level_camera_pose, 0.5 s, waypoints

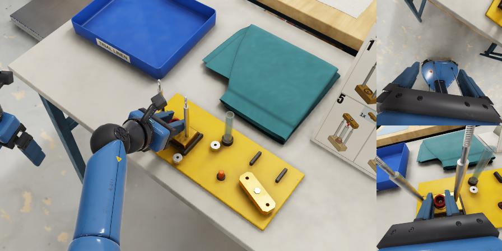R -49 851 586, 51 59 62, 77 0 -63, 28. L -366 780 470, 11 99 4, 91 -9 -41, 94. Base. Camera 912, -2 83 56, 100 2 0
R488713396551559562577500437028 L408695368511599504591491459094 B500500500

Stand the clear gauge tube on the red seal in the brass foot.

R488712396551559562577500437043 L409695368 B499500500
